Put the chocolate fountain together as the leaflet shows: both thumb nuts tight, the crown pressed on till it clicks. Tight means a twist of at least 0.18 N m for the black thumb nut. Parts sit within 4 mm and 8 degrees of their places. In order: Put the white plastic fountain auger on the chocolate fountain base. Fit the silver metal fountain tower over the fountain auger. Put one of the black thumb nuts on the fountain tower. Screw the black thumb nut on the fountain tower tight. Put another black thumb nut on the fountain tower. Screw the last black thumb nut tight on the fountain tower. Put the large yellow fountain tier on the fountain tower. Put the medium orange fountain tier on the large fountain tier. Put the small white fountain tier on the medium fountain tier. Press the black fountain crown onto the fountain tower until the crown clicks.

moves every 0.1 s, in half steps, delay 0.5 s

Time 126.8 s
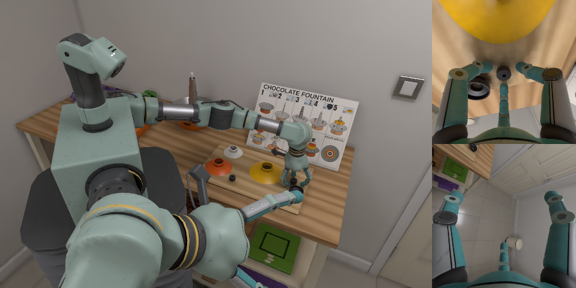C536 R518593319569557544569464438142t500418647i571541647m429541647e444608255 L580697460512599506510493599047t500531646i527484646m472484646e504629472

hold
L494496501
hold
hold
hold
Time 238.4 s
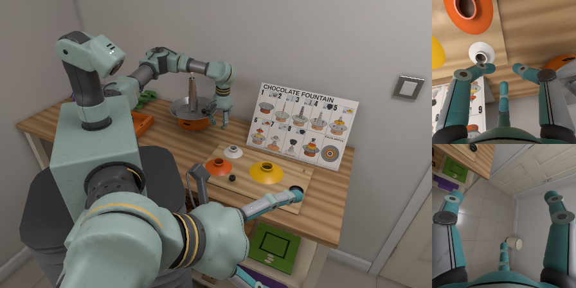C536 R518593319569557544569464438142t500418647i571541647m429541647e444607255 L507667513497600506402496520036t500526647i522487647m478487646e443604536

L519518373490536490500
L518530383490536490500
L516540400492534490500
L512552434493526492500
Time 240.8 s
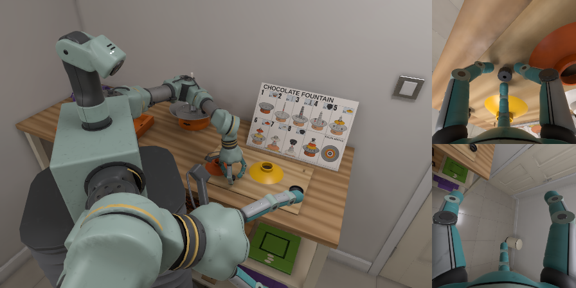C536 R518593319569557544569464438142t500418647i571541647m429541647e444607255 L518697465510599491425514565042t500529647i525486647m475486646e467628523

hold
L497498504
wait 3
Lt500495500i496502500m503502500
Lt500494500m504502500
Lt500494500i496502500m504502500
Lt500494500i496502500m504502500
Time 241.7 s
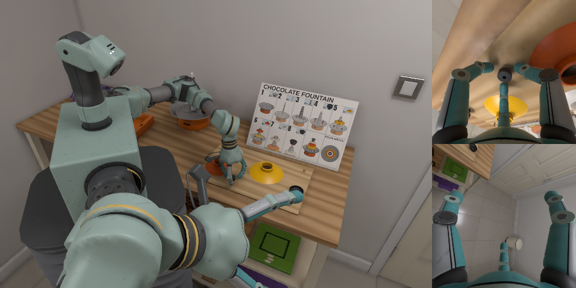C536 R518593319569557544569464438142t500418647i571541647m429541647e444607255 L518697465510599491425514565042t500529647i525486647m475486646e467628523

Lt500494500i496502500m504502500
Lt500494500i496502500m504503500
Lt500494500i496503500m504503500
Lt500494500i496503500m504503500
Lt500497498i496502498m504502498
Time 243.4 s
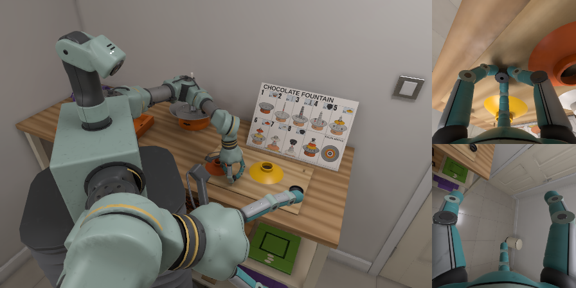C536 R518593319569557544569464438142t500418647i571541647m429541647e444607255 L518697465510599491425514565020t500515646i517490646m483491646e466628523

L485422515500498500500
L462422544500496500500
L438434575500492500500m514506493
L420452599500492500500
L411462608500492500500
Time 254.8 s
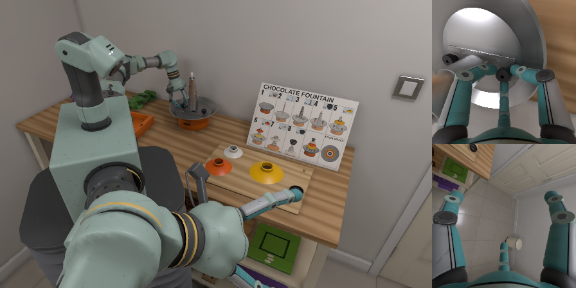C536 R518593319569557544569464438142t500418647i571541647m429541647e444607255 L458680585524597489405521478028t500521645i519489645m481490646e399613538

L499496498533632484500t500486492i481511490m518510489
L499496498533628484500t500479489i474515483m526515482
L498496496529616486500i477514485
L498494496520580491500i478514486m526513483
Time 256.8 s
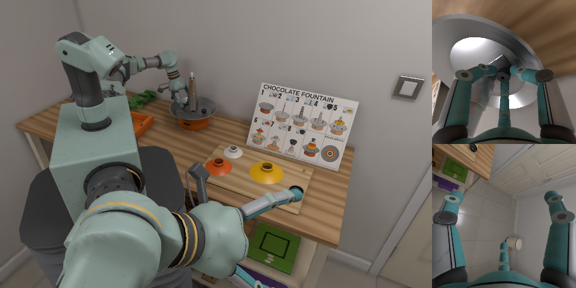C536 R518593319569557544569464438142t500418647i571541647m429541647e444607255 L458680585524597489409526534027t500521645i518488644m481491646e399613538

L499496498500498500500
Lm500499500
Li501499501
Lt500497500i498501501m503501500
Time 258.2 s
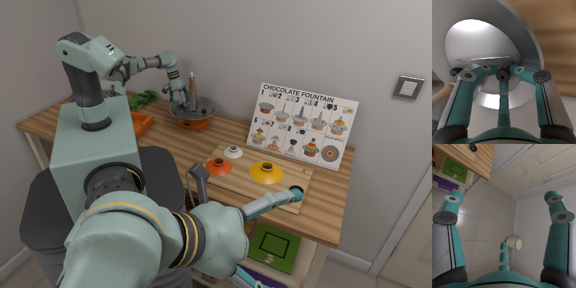C536 R518593319569557544569464438142t500418647i571541647m429541647e444607255 L458680585524596489407526526024t500520647i516489647m483490647e399613538

Lm516508491
Lt500487494i485512491m519509489
Lt500485492i483513489m522511486
Lt500488494i486511492m518509490
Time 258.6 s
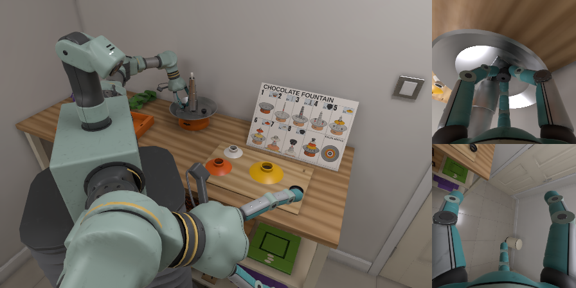C536 R518593319569557544569464438142t500418647i571541647m429541647e444607255 L458680585524597489448522582020t500518646i515490645m484492646e399614538

L497494499498492501500t500496498i495504498m506503497
L497494499494478501500t500501500i501500500m499500500
L498494501485442506500t500502500i502499500m498499500
L500496500478404510500t500504500i503498500m497499500
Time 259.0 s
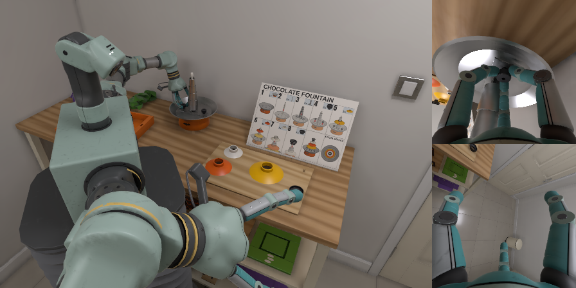C536 R518593319569557544569464438142t500418647i571541647m429541647e444607255 L458680585524597489453521586020t500518645i515490645m484491646e399614538

L499498498471376514500
L499498498467368516500t500502500
L499496498467372514500
L499496498470384512500
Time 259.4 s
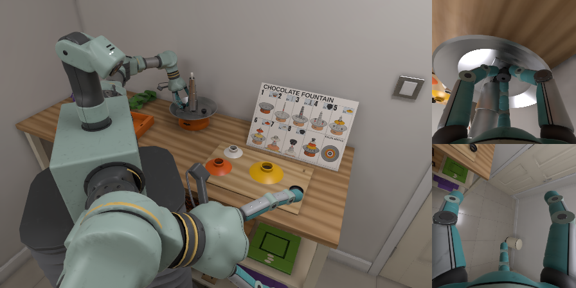C536 R518593319569557544569464438142t500418647i571541647m429541647e444607255 L458680585524596489442523578024t500520646i517490645m482490647e399614538

L499496498482420508500
hold
hold
hold
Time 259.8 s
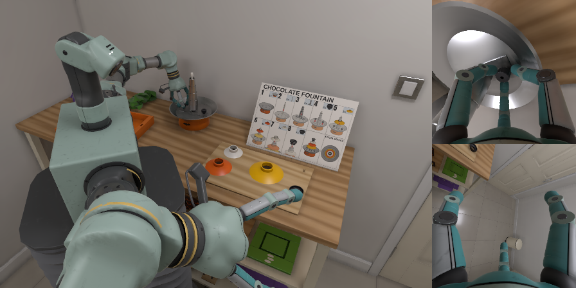C536 R518593319569557544569464438142t500418647i571541647m429541647e444607255 L458680585524597489404525514029t500523646i519488646m480490647e399614538

L499498498
Lt500498501i502499501m504501500
L499498498502506499500t500497501m505502500
L499498498504520498500t500497501m505502500
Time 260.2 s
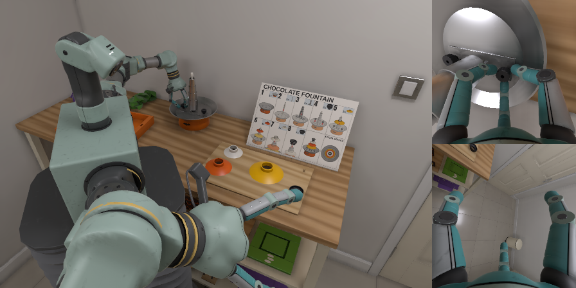C536 R518593319569557544569464438142t500418647i571541647m429541647e444607255 L458680585524596490405521478029t500523646i519489646m480489647e399613538

L499498498513558495500t500496501
L498496496524596489500t500496498i495503498m506503497
L500496496531624485500t500491496i488507495m513507493
L501496497533632484500t500492495i487508494m514506492
L501496497533628484500t500491495i488507494m516506491
L498496496529616486500t500489494i487508493m519507490
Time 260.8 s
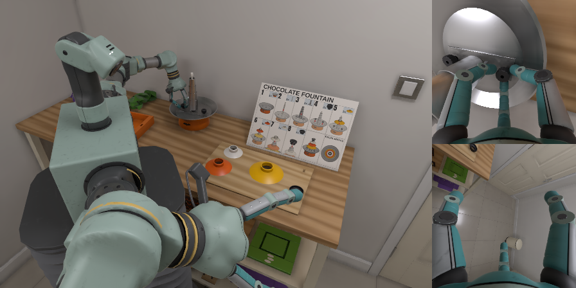C536 R518593319569557544569464438142t500418647i571541647m429541647e444607255 L458680585524596489404522485026t500520647i520488646m484491647e399614538

L498494496520580491500t500489495
L498494496511542494500t500488494i487510493m521507488
Lt500486493i485512491m525508485
Lt500488494i487510493m523506487
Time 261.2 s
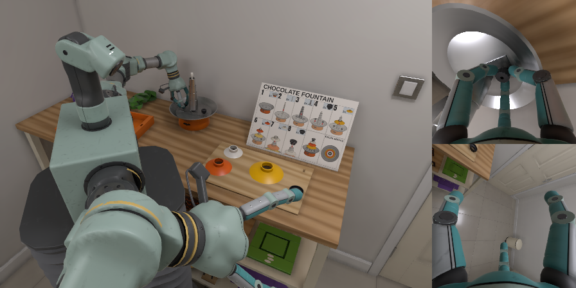C536 R518593319569557544569464438142t500418647i571541647m429541647e444607255 L458680585524597489420526554021t500518646i517489645m484493646e399614538

Lt500486493i485511491m526507485
L498494496502498499500t500489494i487509493m520508489
L498494496500492500500t500496498i496503498m507502497
L498494496496480502500t500501500i501500500m499500500
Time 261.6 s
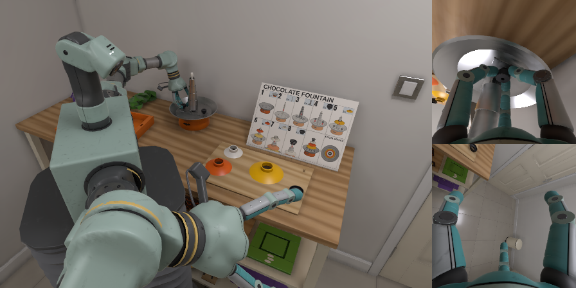C536 R518593319569557544569464438142t500418647i571541647m429541647e444607255 L458681585524597489453522585020t500517645i516489644m483494646e399614538

L498494496485442506500t500502500i502499500m498499500
L499494498476404511500t500503500i503498500m498498499
L499496498469376515500
L499498498467368516500i500499500
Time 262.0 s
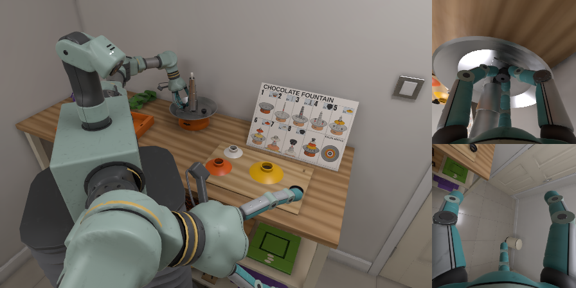C536 R518593319569557544569464438142t500418647i571541647m429541647e444607255 L458680585524596489452521585021t500518645i516490644m483495646e399614538

L499498498469372515500t500501500i499501500m497498500
L499498498473384513500t500502501i500501502m498497501
L497496499480420509500t500503501i502500502m498496501
hold
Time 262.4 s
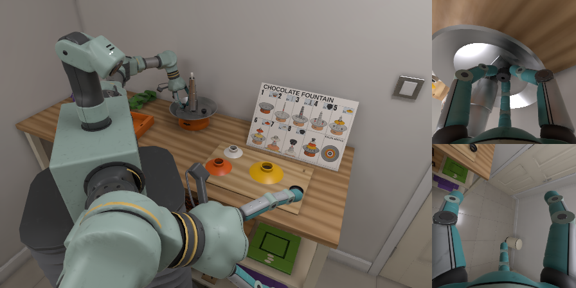C536 R518593319569557544569464438142t500418647i571541647m429541647e444607255 L458680585524596489418526552027t500521645i519488644m480493646e399614538

Lm500498500
L499498498500498500500i501499500
Li501499501
Li502499501
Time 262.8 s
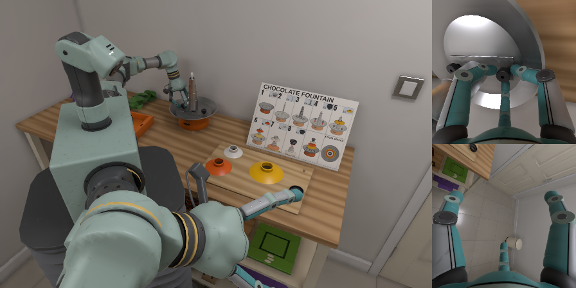C536 R518593319569557544569464438142t500418647i571541647m429541647e444607255 L458680585524597489404522484031t500523646i519488646m478490647e399614538

Lt500496500i498501501m504502500
L499496498502508499500i496502500m505502500
L499496498505520497500t500496500i495502500
L499496498514558492500t500496500i495503500m505502500
L499498498524596489500t500497499i495503498m504502498
L499498498531624485500t500492496i489507494m510506494
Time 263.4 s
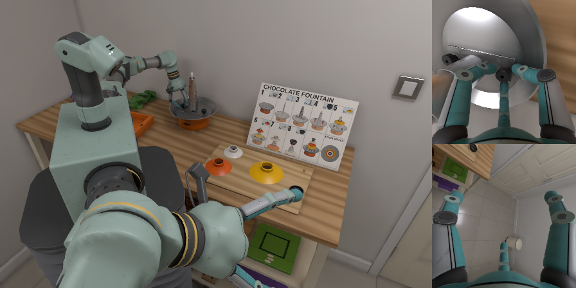C536 R518593319569557544569464438142t500418647i571541647m429541647e444607255 L458680585524596489405521478033t500524646i521488647m478488647e399614538

L499498498533632486500t500488494i484510490m516509491
L497496499533628484500t500488494i484511490m516508491
L497496499529616486500t500486493i483512489m519509489
L497494499519580489500t500489495i486511492m517508491
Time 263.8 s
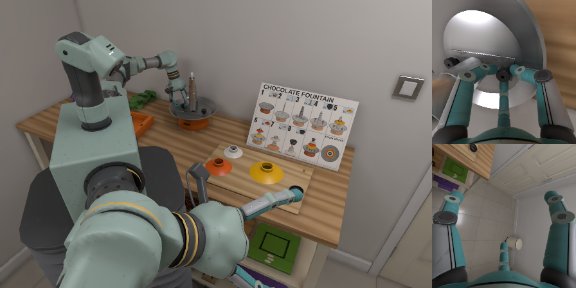C536 R518593319569557544569464438142t500418647i571541647m429541647e444607255 L458680585524596489403524498024t500520647i517489648m483490647e399614538

Lt500488495i485512491m519509490
L497494499505512497500t500485493i483514489m522510487
Lt500483491i481515487m524511484
L497494499502500499500m525511484
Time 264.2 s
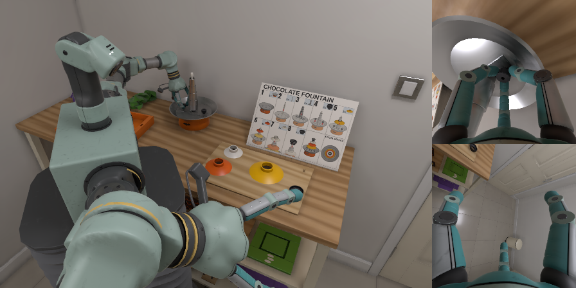C536 R518593319569557544569464438142t500418647i571541647m429541647e444607255 L458680585524597489432525569020t500518645i515490646m484492646e399614538

Lt500487494i485512491m519509489
L499494498498492501500t500496498i495504497m507503497
L499494498496478502500t500501500i501500500m499500500
L499496498487442505500t500502500i502499500m498499500
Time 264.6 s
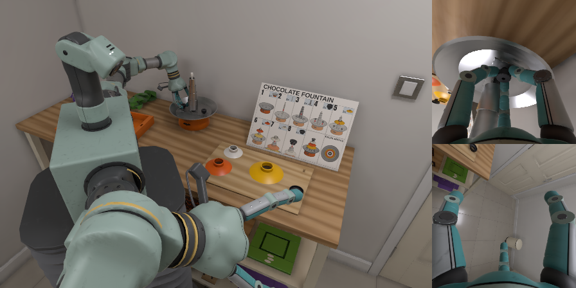C536 R518593319569557544569464438142t500418647i571541647m429541647e444607255 L458680585524597489453521585020t500518645i514490645m484492646e399614538

L497496499478404510500t500503500i502498500m497499500
L499498498468376513500t500503500i502498500m498499500
L499496498467368514500
L501496497468372513500
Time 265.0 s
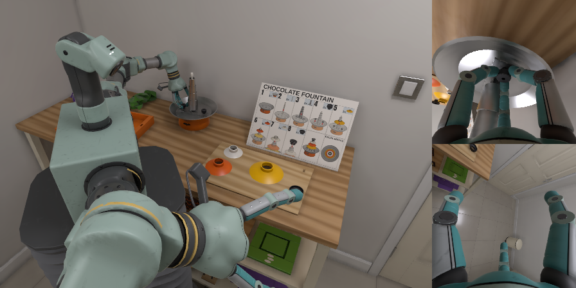C536 R518593319569557544569464438142t500418647i571541647m429541647e444607255 L458680585523597489451521584021t500518646i515490645m483491647e399614538

L499496498471384514500t500501500i502500500m498498499
L499498498480420509500t500502501i502500501m498498500
Li502500501
Li502500501
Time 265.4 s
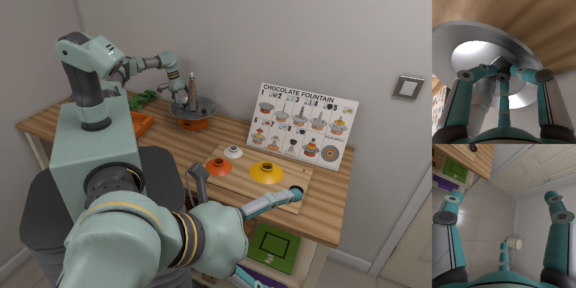C536 R518593319569557544569464438142t500418647i571541647m429541647e444607255 L458680585524597489413526543028t500522646i518488646m480490647e399614538

hold
hold
L499498498502508499500t500495500i496502500m505502500
L499496498505520497500
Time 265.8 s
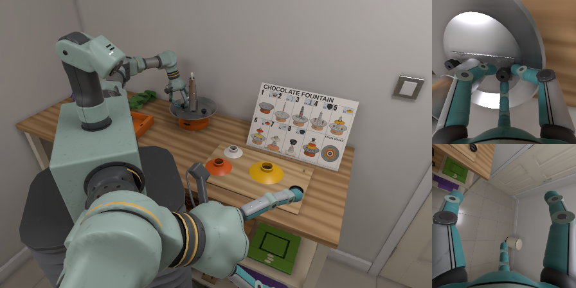C536 R518593319569557544569464438142t500418647i571541647m429541647e444607255 L458680585524596489404522481032t500524646i520488646m479488646e399614538

L499496498515558494500t500495500i495502500m505502500
L497496499524596489500i496502500m505503500
L497496499532624487500t500493497i491505496m509505496
L497498499533632484500t500486493i483510490m516509490
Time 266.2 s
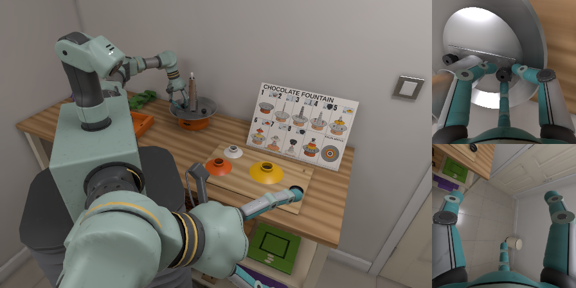C536 R518593319569557544569464438142t500418647i571541647m429541647e444607255 L458680585524596489405522479032t500524647i521489647m479488647e399614538

L499498498533628484500t500483491i480513486m520511486
L499496498529616486500t500486493i483512489m518510489
L499496498520580491500t500488494i486511491m516509490
Li487510493m516508491
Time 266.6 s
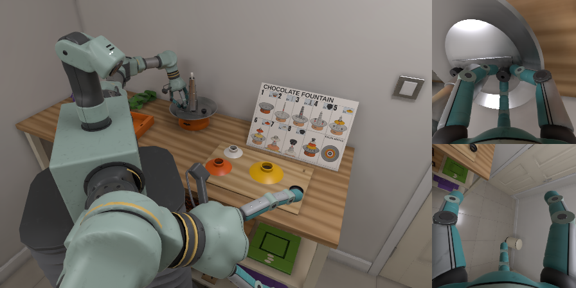C536 R518593319569557544569464438142t500418647i571541647m429541647e444607255 L458680585524596489407526526023t500520647i517490647m484491647e399614538

Lt500490495i490510494m515507492
Lt500489495i489510494m516507491
Lt500487494i487511492m518508489
Lt500489495i489509494m515507492
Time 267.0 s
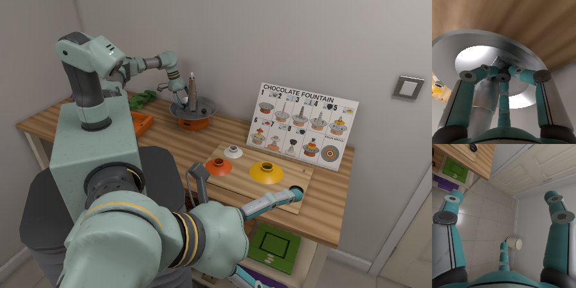C536 R518593319569557544569464438142t500418647i571541647m429541647e444607255 L458680585524597489448522582020t500518646i515490645m484492646e399615538

L497496499499492498500t500496499i496503499m505503498
L497496499496480500500t500501500i501500500m499500500
L497496499487442505500t500502500i502499500m498499500
L497496499476404511500t500503500i502498500m497499500
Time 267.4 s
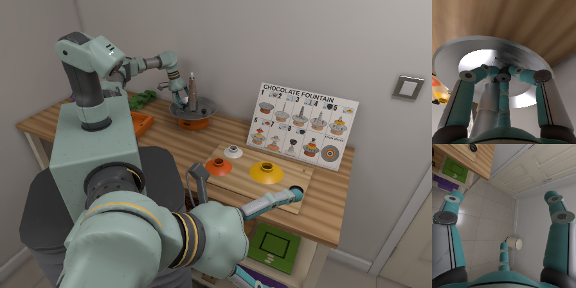C536 R518593319569557544569464438142t500418647i571541647m429541647e444607255 L458680585523597489453521585020t500518646i515490645m484491646e399615538

L499496498471376514500t500503500i502498500
L499496498467368516500
L499498498469372515500
L499498498471384514500t500501500i501500500m498498499
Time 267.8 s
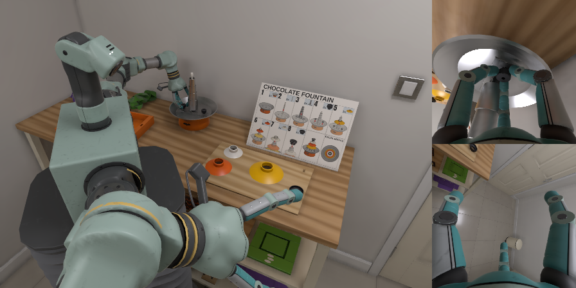C536 R518593319569557544569464438142t500418647i571541647m429541647e444607255 L458680585524596489443523578024t500520646i517490646m482490647e399615538

L499498498480420509500t500501500i501500500
Lt500501500i502500501m498498500
Lt500501500
hold
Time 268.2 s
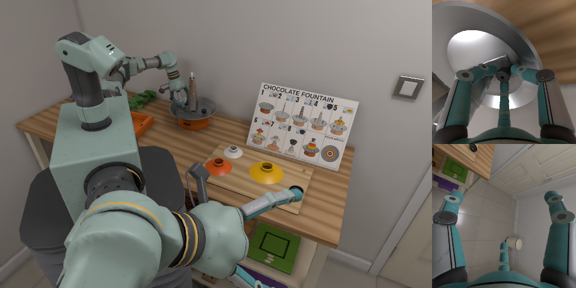C536 R518593319569557544569464438142t500418647i571541647m429541647e444607255 L458680585524597489404525514029t500523646i519488646m480490647e399615538

Li501498500
Lt500497500i497501500m504502500
L499496498502508499500t500496500i496502500m505502500
L499496498505520497500m505502500
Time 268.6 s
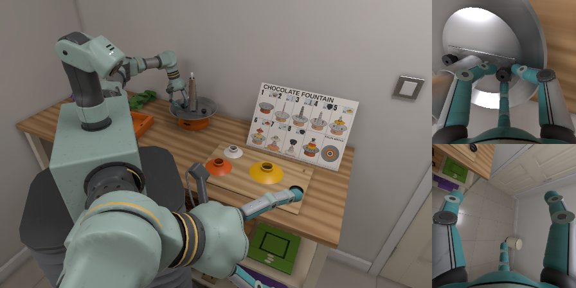C536 R518593319569557544569464438142t500418647i571541647m429541647e444607255 L458680585524597489405521478032t500524646i520489646m478488647e399615538

L499496498515558494500t500496500i496502500m505503500
L498498496524596489500t500496500i500499500
L496498497531624485500t500497499i495503498m505503498
L499498498533632484500t500492496i488508493m512506493
L499498498533628484500t500487493i482512489m519510488
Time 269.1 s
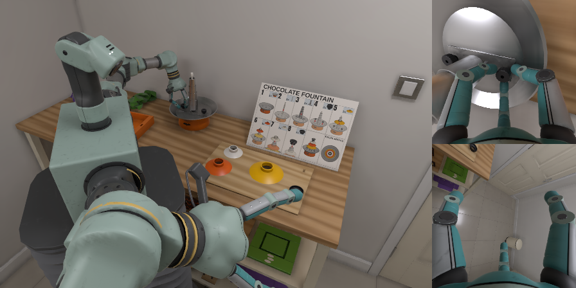C536 R518593319569557544569464438142t500418647i571541647m429541647e444607255 L458680585524596489404521480027t500521646i518490647m481489647e399615538

L499496498529616486500t500487493i482512489m520510487
L497496499520580491500t500489495i485510492m517509490
Lt500490495i487509493m517508490
hold
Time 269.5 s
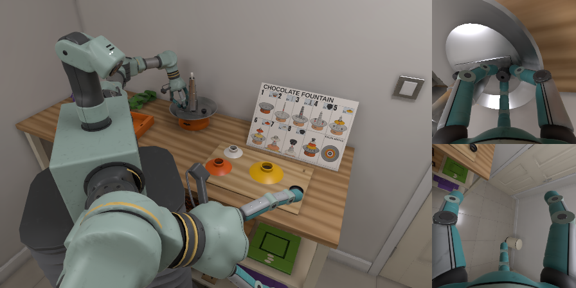C536 R518593319569557544569464438142t500418647i571541647m429541647e444607255 L458680585524596489410526536023t500519646i517490646m483491647e399615538

L497494499502502499500t500489495i487510493m518508490
Lt500487494i484511491m520510488
Lt500489495i487509493m517508490
L497494499499492498500t500496498i495503498m506503497
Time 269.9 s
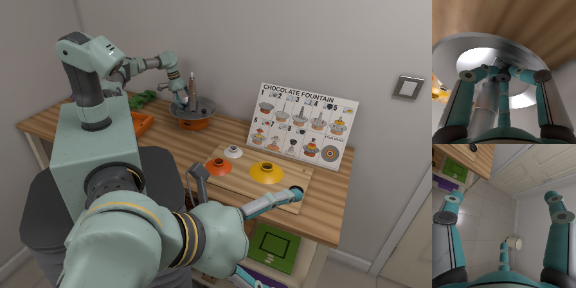C536 R518593319569557544569464438142t500418647i571541647m429541647e444607255 L458681585523597489450522584020t500518645i515491645m484492647e399615538

L497494499496480500500t500501500i501500500m499500500
L499496498487442505500t500502500i502499500m498499500
L499496498476404511500t500504500i503498500m497499500
L499498498469376515500
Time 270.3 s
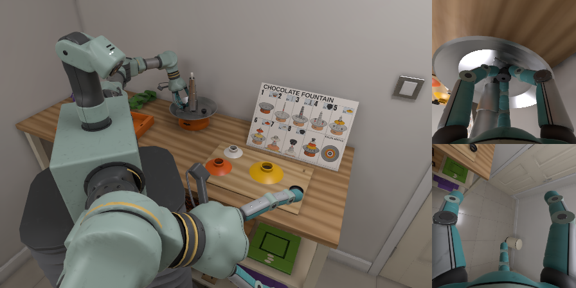C536 R518593319569557544569464438142t500418647i571541647m429541647e444607255 L458680585523597489453521586020t500518645i515491645m484491647e399615538

L499498498467368516500t500502500
L499498498469372515500m499499500
L499496498473384513500t500501501i501500501m498498500
L499496498482420508500i502500501
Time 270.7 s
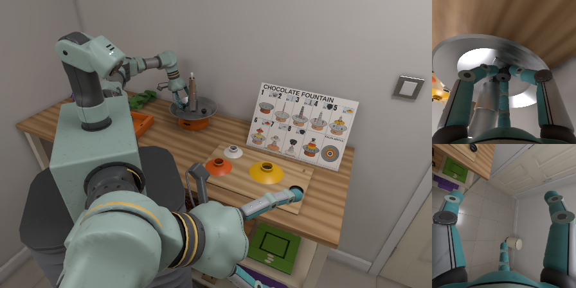C536 R518593319569557544569464438142t500418647i571541647m429541647e444607255 L458680585524596489437524574025t500520646i517490645m482490647e399615538

Lt500502501
Li502499500
hold
hold
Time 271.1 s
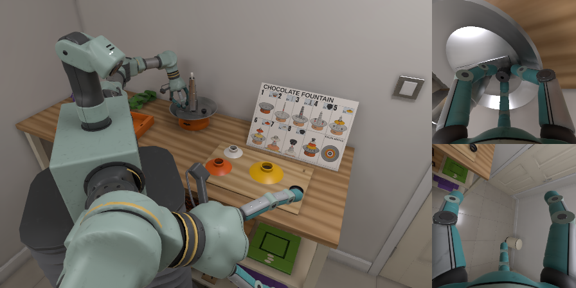C536 R518593319569557544569464438142t500418647i571541647m429541647e444607255 L458680585524597489403524505029t500523646i519488645m480489647e399615538

L499498498502506499500t500495500i497501501m505503500
L499498498504520498500
L499496498512558493500t500495500m505503500
L499496498524596489500t500495500i495503500m504502500
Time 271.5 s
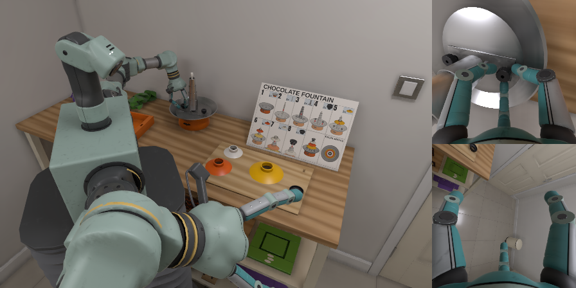C536 R518593319569557544569464438142t500418647i571541647m429541647e444607255 L458680585524597490405521478033t500525647i521489646m478488647e398615538

L499496498531624485500t500496498i495503497m506503497
L499498498534632483500t500490495i487508493m514507492
L499498498533630484500t500485492i482511489m519511488
L499496498529616486500t500487494i485510492m517509490
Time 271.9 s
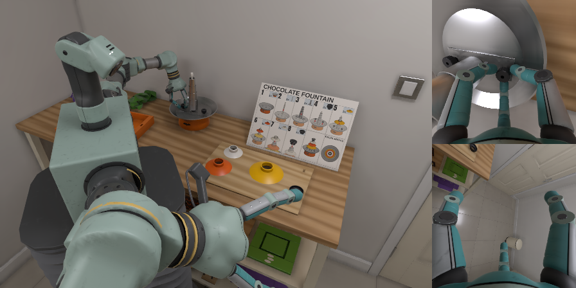C536 R518593319569557544569464438142t500418647i571541647m429541647e444607255 L458680585524596489403523490025t500520647i519489647m483490647e399615538

L499494498520580491500t500486493i483510490m519510488
Lt500485493i483511491m520511488
Lm521511487
L497494499i484511491
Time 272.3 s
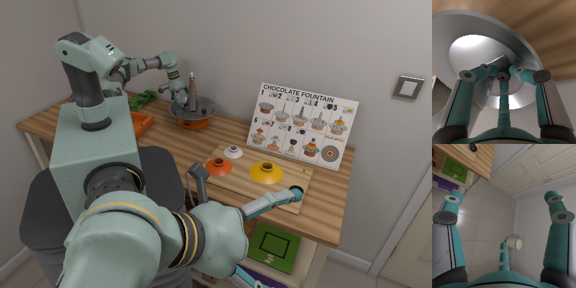C536 R518593319569557544569464438142t500418647i571541647m429541647e444607255 L458681585524596489426526562021t500518646i516490646m484491646e399615538

hold
Lt500489495i488509494m516508491
L497494499500492500500t500496498i496503498m506503497
L497494499496480502500t500501500i501500500m499500500
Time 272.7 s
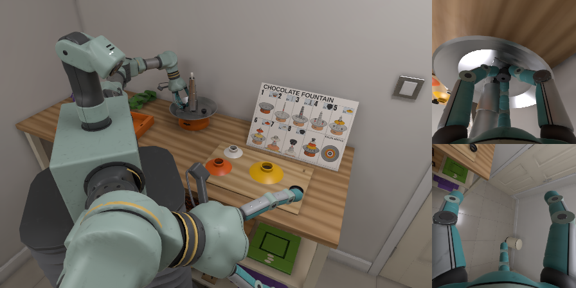C536 R518593319569557544569464438142t500418647i571541647m429541647e444607255 L458681585523597489453521585020t500518646i515490645m484492646e399616538

L499496498487442505500t500502500i502499500m498499500
L499496498476404511500t500503500i502498500m497499500
L499498498470376512500t500504500i502498500
L499498498467368516500
L499498498469372515500m498499500
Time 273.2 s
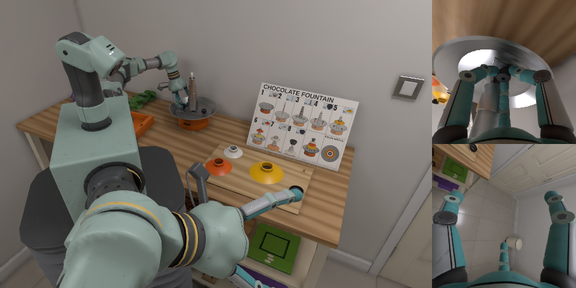C536 R518593319569557544569464438142t500418647i571541647m429541647e444607255 L458680585524597489449522583022t500519646i516490645m483491647e399615538

L498498496471384514500t500501500i501500500m498498499
L498496496480420509500i502500501m498498500
Lt500501501m499498500
L499496498
